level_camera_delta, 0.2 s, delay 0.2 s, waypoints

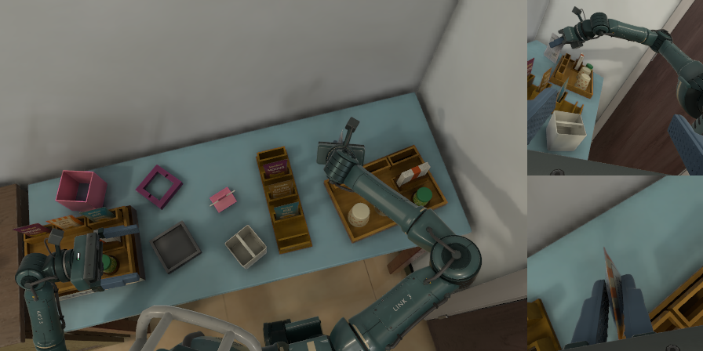R 120 1103 500, 9 79 60, 99 -1 -13, 14. L -351 948 192, 98 7 19, 20 -32 -93, 110. Base. Camera 1236, -7 93 36, 100 7 0

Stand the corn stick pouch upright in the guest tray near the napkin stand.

R553503488499561498499 L500500500 B499500500
